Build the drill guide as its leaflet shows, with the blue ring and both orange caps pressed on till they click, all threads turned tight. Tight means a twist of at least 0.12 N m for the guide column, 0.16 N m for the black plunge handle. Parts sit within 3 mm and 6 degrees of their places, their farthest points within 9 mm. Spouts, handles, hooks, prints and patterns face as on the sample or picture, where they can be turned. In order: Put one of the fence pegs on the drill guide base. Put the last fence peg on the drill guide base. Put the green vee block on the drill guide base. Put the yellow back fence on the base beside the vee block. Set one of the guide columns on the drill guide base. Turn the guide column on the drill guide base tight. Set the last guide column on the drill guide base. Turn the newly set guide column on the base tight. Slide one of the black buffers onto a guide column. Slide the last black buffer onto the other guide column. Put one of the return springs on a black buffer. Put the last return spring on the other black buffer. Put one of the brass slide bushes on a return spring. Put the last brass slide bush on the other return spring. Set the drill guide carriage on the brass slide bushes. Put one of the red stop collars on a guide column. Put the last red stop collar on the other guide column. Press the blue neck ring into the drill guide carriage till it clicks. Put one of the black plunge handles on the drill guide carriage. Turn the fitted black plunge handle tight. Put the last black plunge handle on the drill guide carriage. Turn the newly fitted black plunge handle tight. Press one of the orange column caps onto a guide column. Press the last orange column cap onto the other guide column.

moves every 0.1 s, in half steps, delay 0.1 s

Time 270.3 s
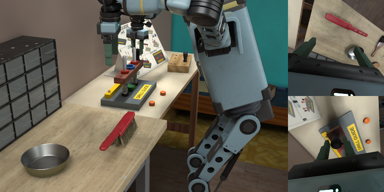C524 R495652731501600500589499454037e544591789 L477602551500600500491500400110e547552523

R500500500500394500500
R500500500500394500500e500498500
R500500500500396500500
R500500500500396500500
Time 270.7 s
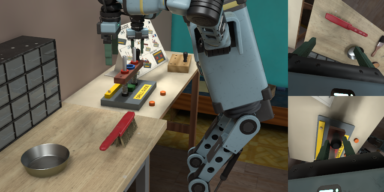C524 R495652731501600500595499530037e544591789 L477601551500600500491500400110e547552523

R500500500500396500500e500500500
R500502500500396500500
R500500500500396500500
R500502500500396500500e500500500
